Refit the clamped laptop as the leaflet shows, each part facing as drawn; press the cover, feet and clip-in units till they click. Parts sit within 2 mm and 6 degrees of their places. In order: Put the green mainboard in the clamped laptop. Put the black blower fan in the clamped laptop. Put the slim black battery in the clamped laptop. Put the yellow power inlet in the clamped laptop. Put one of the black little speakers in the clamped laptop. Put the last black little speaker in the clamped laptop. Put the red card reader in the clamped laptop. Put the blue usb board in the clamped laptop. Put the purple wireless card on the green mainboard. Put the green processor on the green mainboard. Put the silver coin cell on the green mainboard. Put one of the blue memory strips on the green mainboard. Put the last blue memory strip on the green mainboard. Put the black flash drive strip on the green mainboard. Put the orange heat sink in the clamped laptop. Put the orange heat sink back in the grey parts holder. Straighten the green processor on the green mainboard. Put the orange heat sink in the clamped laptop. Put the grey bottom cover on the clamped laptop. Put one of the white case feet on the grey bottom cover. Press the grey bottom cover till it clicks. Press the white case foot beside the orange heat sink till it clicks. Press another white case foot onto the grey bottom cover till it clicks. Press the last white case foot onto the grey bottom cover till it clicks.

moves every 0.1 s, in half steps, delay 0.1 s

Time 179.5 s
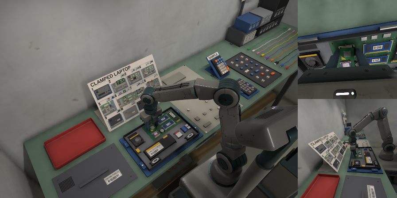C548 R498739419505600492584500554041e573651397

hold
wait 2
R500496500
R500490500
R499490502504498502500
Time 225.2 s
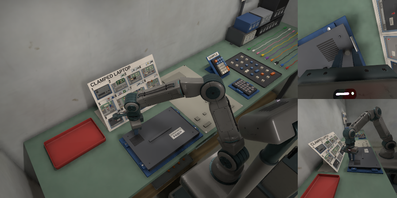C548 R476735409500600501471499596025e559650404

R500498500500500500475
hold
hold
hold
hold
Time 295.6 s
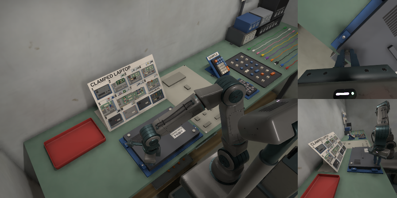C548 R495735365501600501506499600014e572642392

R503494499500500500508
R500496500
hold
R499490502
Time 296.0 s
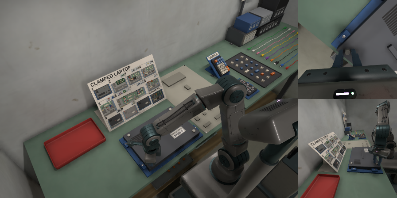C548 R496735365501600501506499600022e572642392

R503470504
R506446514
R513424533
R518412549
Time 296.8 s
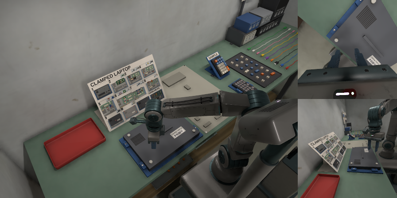C548 R500709377500600501506499600056e585638367

R504486511e501500494
R501498503e499500502
Re499500502
hold
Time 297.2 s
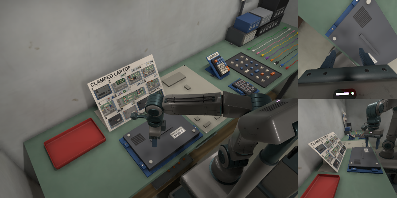C548 R500707380500600501506499600066e586638363

hold
hold
hold
hold
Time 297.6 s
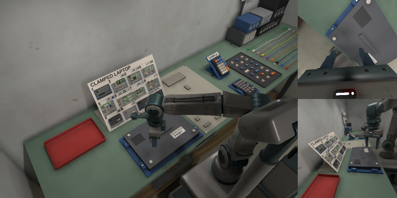C548 R500707380500600501506499600066e586638363

hold
hold
hold
hold
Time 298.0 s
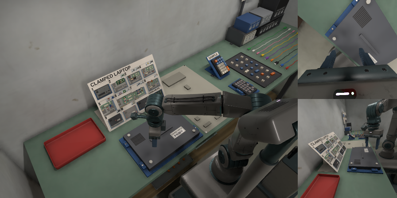C548 R501707380500600501506499600066e586638363

done
